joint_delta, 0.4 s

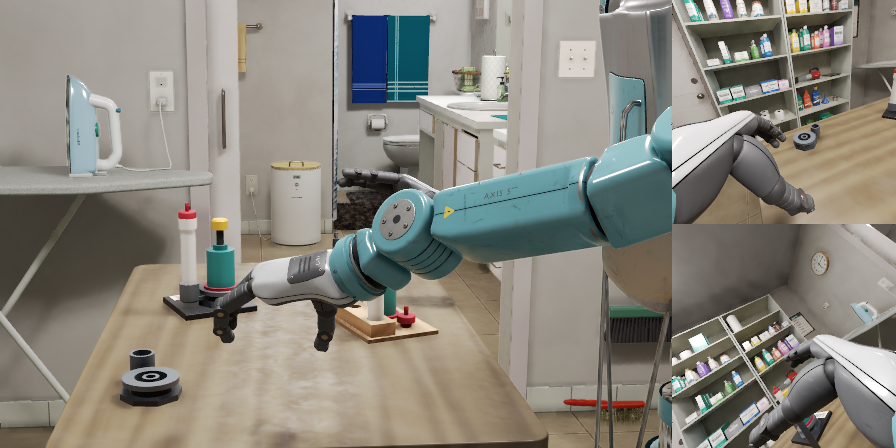R joints -11 15 -14 109 35 24 48, 465 -173 892, 74 67 8, 61 -71 37, 96, tips 15 -12 123, 21 106 124, 4 106 125. L joints 43 64 -60 103 29 -19 78, 549 265 819, 24 -53 -82, -97 -13 -20, 84, tips 15 3 124, 21 -96 125, 4 -96 125. Torso joints 264. Base. Camera 417 1245 1136, 7 -98 -20, -100 -7 0

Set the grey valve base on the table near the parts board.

R500501500501500500501500 L726291375299622291299499t500500500i500499500m500500500 B500500500
